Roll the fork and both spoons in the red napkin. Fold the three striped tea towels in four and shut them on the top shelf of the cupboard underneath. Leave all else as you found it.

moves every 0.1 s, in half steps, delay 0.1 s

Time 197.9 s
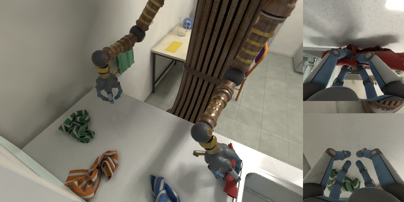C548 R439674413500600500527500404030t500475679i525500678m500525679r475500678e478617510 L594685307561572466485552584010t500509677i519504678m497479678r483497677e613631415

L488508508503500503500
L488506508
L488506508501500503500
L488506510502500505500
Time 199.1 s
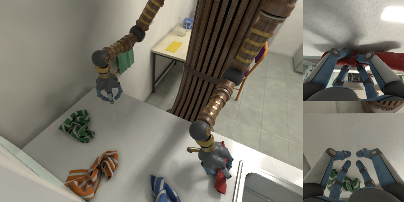C548 R439674413500600500527500404030t500475679i525500678m500525679r475500678e478617510 L586689311552581471480544587010t500509677i519504678m497479678r483497677e612631415

hold
hold
L502498501503500503500
L501498503503500508500
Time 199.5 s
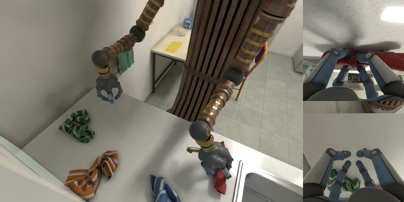C548 R439674413500600500527500404030t500475679i525500678m500525679r475500678e478617510 L586689311551581471480544588010t500509677i519504678m497479678r483497677e612631415

L501500503506500513500
L501502503510500514500
L501500503509500516500
L499500502509500516500
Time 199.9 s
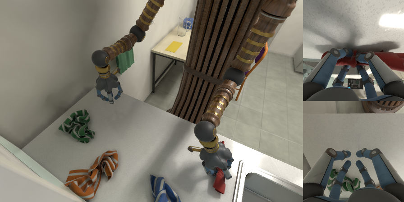C548 R439674413500600500527500404030t500475679i525500678m500525679r475500678e478617510 L585690312544587476476537590010t500509677i519504678m497479678r483497677e613631415

L501500503509500516500
L499500502509500516500
L499500502510500514500
L499500502508500514500
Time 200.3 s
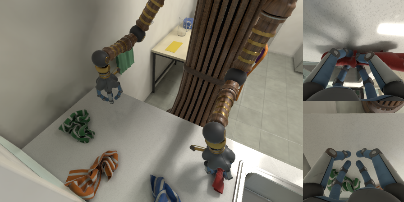C548 R439674413500600500527500404030t500475679i525500678m500525679r475500678e478617510 L585690312533593482472528592010t500509677i519504678m497479678r483497677e615631415

L501500503505500510500
hold
L502498501501500503500
hold
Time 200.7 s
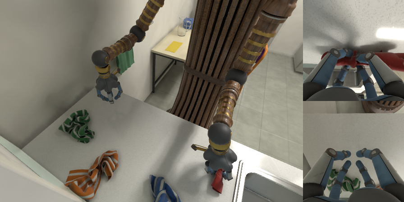C548 R439674413500600500527500404030t500475679i525500678m500525679r475500678e478617510 L584691312528595485471523593010t500509677i519504678m497479678r483497677e615631414

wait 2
Lt500499498i494496496m503506496r505503497
L504498501501500503500t500514501i507496499m503494499r491503500
L504496501502500505500t500532503i521496501m503480501r476503502
L502494501t500534502i526496502m503476502r472502502
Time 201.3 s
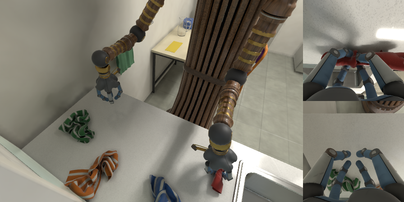C548 R439674413500600500527500404030t500475679i525500678m500525679r475500678e478617510 L584691312527595485471523593011t500510677i519504678m497479678r483497677e615631414

L502496501503500503500t500529500i523498502m501479502
L501498503503500503500i512499500m500489500
L501498503501500503500t500511500i504500500m500496500
L504496501501500503500
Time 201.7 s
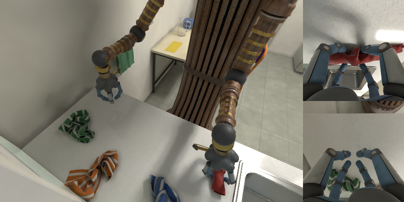C548 R439674413500600500527500404030t500475679i525500678m500525679r475500678e478617510 L584690312524596487470520593072t500547678i545500679m500455679r456500679e615631414

L504496501501500503500t500503500
L502496501500500504500t500497500
L502498501501500503500t500494501
hold
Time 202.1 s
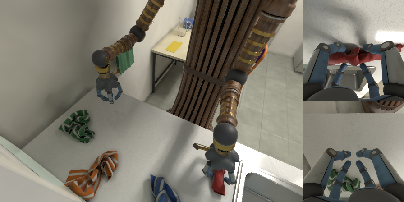C548 R439674413500600500527500404030t500475679i525500678m500525679r475500678e478617510 L584689313522597488469518593078t500552678i546500679m500454679r455500679e615631414

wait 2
Lt500499500
hold
L504496501
L502488501501500503500
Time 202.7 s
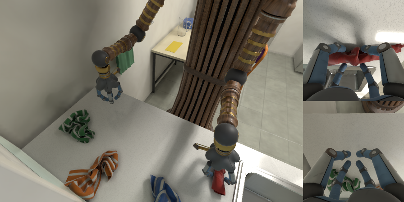C548 R439674413500600500527500404030t500475679i525500678m500525679r475500678e478617510 L584689312522597488469518593073t500546679i546500679m500454679r455500679e615631414

L499476502502500505500e480496501
L498468506502500505500
L497464507504500506500
L497460507505500508500
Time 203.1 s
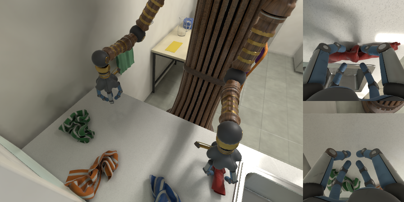C548 R439674413500600500527500404030t500475679i525500678m500525679r475500678e478616510 L583685313519598489469516594072t500546679i546500679m500454679r455500679e614631414

L496458511506500511500
L496458516506500511500
L495460518506500511500
L495462518506498511500
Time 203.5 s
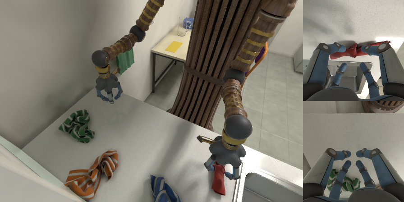C548 R439674413500600500527500404030t500475679i525500678m500525679r475500678e478616510 L581677315512599493468511594072t500546679i546500679m500454679r455500679e612631414

L497464518506498511500
L498468516507500509500
L498472512505500508500e462494505
L496474505502500507500e425486516
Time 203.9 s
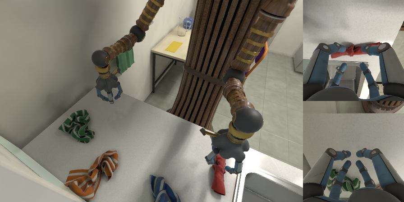C548 R439674413500600500527500404030t500475679i525500678m500525679r475500678e478616510 L580668319504600497467504594072t500546679i546500679m500454679r455500679e612631413

L498482510503500503500e405478526
R501498503 L501494513e430482520
hold
L504500501
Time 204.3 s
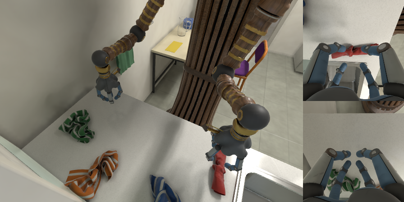C548 R439674413500600500527500404030t500475679i525500678m500525679r475500678e478616510 L579664321500600500467500594072t500546679i546500679m500454679r455500679e598628418

hold
hold
hold
L500494500498506499500t500505500i505500500m500495500r494500500
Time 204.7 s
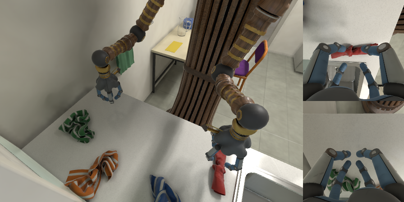C548 R439674414500600500527500404030t500475679i525500678m500525679r475500678e478617510 L579664321500600500467500594072t500546679i546500679m500454679r455500679e597628418

L499488497497512497500t500511500i511500500m500490500r489500500
L500484496496516494500t500516500i516500500m500485500r484500500
L498480495493520491500t500518500i518500500m500482500r482500500
L497478492491524490500t500518500i518500500m500481500r481500500
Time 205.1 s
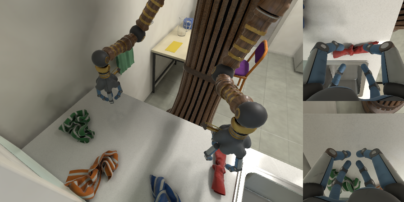C548 R439674414500600500527500404030t500475679i525500678m500525679r475500678e478617510 L578662320503600498474503597091t500556679i555500679m500445679r445500679e598628417

L497478492493524491500t500518500i519500500m500481500r481500500
L498478493493524491500t500518500i519500500m500481500r481500500
L498476495493524491500t500518500i519500500m500481500r481500500
L498478495493520491500t500518500i519500500m500481500r481500500
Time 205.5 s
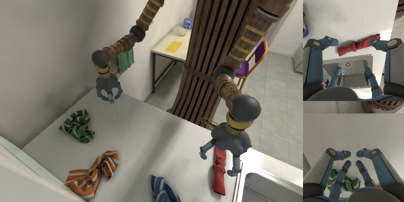C548 R439674414500600500527500404030t500475679i525500678m500525679r475500678e478617510 L577657318509599491493510599136t500578679i577500679m500423679r423500679e599628416

L498484495494516493500t500517499i519500499m500481499r481500499
L500488496495512496500t500517499i518500499m500482499r482500499
L503492499497508497500t500513500i515500500m500485500r485500500
hold
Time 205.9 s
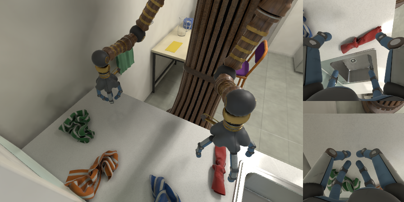C548 R439674414500600500527500404030t500475679i525500678m500525679r475500678e478617510 L576653317513598485507514599181t500601679i600500679m500400679r400500679e600628416

L502498501500502500500t500506500i504500500m500496500r496500500
Lt500502500
L504500501
R503498497t500497500i503500500m500503500r496500500 L502500501t500499500
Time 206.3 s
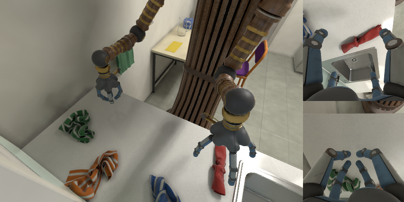C548 R439674414500600500527500404030t500475679i525500678m500525679r475500678e478617510 L576653316514598484509515599195t500611679i610500679m500390679r390500679e600628416

R509494486t500491500i508500500m500509500r491500500 L495498496500506500500
R514488473497500501500t500486500i514500500m500514500r486500500e487494484 L488498491498514499500
R512488475t500483500i517500500m500518500r483500500e460476498 L482498487498518499500
R507494488t500482500i519500501m500519500r481500501e461474507 L477496487497520501500
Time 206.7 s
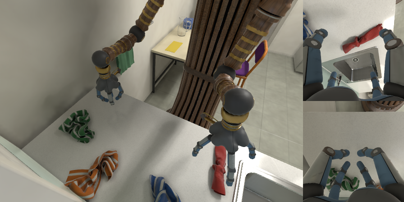C548 R440673410500600499527499404045t500467679i532500678m500531679r468500678e476616508 L575653315513598483514515598195t500610679i610500679m500390679r390500679e600628415

Rt500482500i519500501m500519500r481500501e481488504 L478494490497518501500
R504498501498500499500t500482500i519500500m500519500r481500500
Rt500482500i519500500m500519500r481500500
Rt500482500i519500500m500519500r481500500
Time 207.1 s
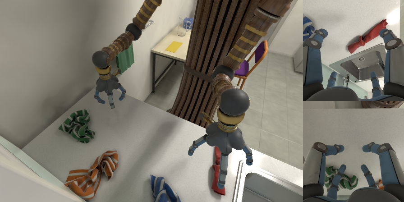C548 R440673409499600499527499404089t500445679i554500679m500554679r446500679e472613509 L570652313511597481525516595195t500610679i610500679m500390679r390500679e597628415

Rt500482500i519500500m500519500r481500500
Rt500482500i519500500m500519500r481500500
Rt500483500i519500500m500519500r481500500
Rt500483500i519500500m500519500r481500500 L502500501500502500500
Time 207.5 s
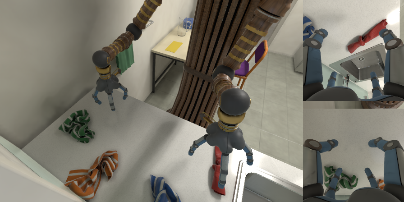C548 R441672409499600498527499404129t500425679i573500679m500573679r427500679e472613509 L570652313511597481525516595195t500610679i610500679m500390679r390500679e597628415

R504498501t500485500i519500500m500519500r481500500
Rt500483500i519500500m500519500r481500500
Rt500485500i516500499m500516499r484500499
hold
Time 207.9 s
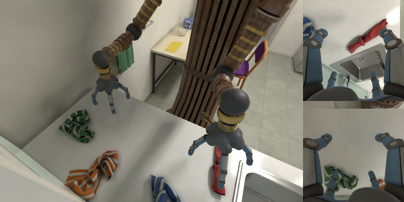C548 R441672409499600498527498404179t500401679i600500680m500600679r400500680e472613509 L570652313511597480526516595195t500610679i610500679m500390679r390500679e597628415

Rt500495500m500504500
Ri501500500
hold
hold
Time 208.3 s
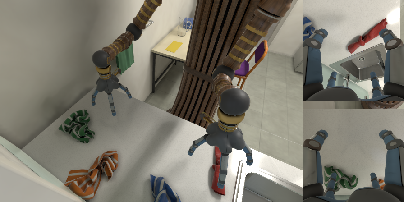C548 R441673409499600498527499404195t500391679i610500679m500610679r390500679e472613509 L570652313511597480526516595195t500610679i610500679m500390679r390500679e597628415

R504484500497500503500
R508466497492500505500
R513446494486502508500
R515428493483502511500
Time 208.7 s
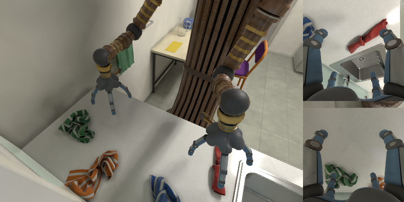C548 R441669408497600495527496404195t500390679i610500679m500610679r390500679e472613511 L570652313511597481526516595195t500610679i610500679m500390679r390500679e597628415

R515416493481500512500
R516416491479500511500
R514424490481500512500
R512436492483500511500
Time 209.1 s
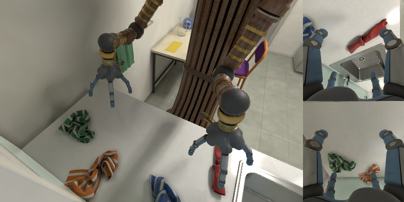C548 R443652406489598481527484405195t500390679i610500679m500610679r390500679e475614516 L570652313511597481526516595195t500610679i610500679m500390679r390500679e597628415

R510450495487500506500
R510466497490500503500
R505480498495500502500
hold
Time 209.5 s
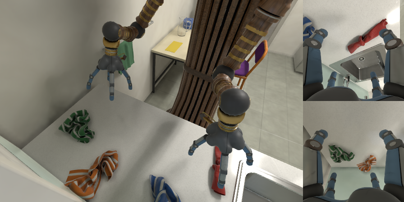C548 R445642405484595472528477407195t500390679i610500679m500610679r390500679e477614519 L570652313511597481526516595195t500610679i610500679m500390679r390500679e597628415

hold
hold
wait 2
L502498501
L500498500
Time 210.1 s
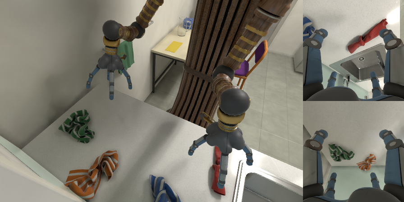C548 R445640404483594470529476407195t500390679i610500679m500610679r390500679e477614519 L570652313511597480526516595195t500610679i610500679m500390679r390500679e597628415

L496496499499502502500
L493494497
L489494496499502504500
L485494494499504504500e493496491
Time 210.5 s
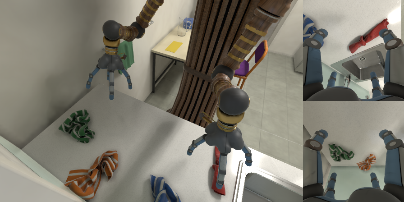C548 R445640404483594470529476407195t500390679i610500679m500610679r390500679e477614519 L568651312510597480527517595195t500610679i610500679m500390679r390500679e596627414

L483492494499506504500e496496488
L481490493498506506500e492496488
L477488493498506506500e489496489
L476486491498506506500e490496488
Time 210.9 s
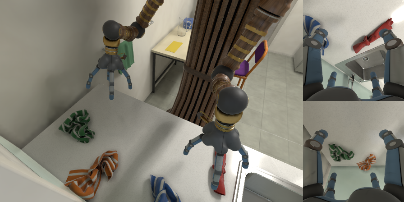C548 R445640404483594470529476407195t500390679i610500679m500610679r390500679e477614519 L564650311507598479530518594195t500610679i610500679m500390679r390500679e595627413

L472484489497508507500e490494486
L469482490497508507500e490494486
L468480490495510507500e489494483
L466478487495510507500e490494481
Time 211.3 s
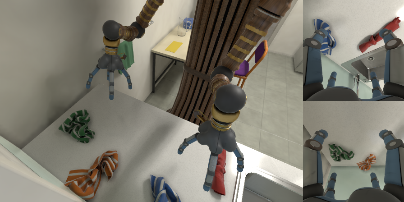C548 R445640404483594470529476407195t500390679i610500679m500610679r390500679e477614519 L556646308501597477534522591195t500610679i610500679m500390679r390500679e593626410

L464476486495510507500e489494479
L465474485495510507500e491494477
L463474484495512509500e492494476
L463472484495512509500e492492476
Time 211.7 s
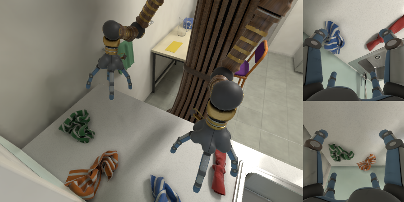C548 R445641404484594470529476407195t500390679i610500679m500610679r390500679e477614519 L549641305495596474540526588195t500610679i610500679m500390679r390500679e592625406

L463472484495512507500e493492474
L463470484493514506500e495492473
L463468484493514508500e497492473
L463468484493514508500e498492471
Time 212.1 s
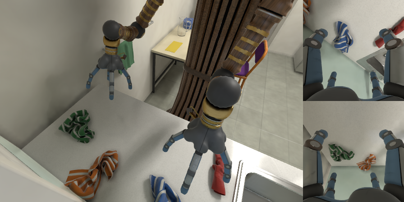C548 R445640404483594470529476407195t500390679i610500679m500610679r390500679e477614519 L539635301487595470548532582195t500610679i610500679m500390679r390500679e590623400

L465468485493514506500e499492468
L468468483492514505500e500492466
L470468484492514505500e502492467
L472470485494516504500e505490465
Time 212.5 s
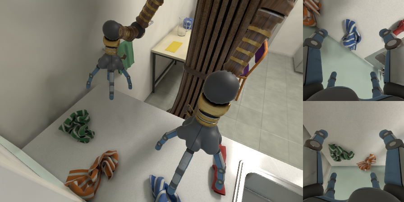C548 R445641404484594470529476407195t500390679i610500679m500610679r390500679e477614519 L530628297481592467555538575195t500610679i610500679m500390679r390500679e591621394

L473472486492516503500e507490466
L475474486492514503500e508492467
L477476487493514502500e511492466
L481478488493514502500e512490464
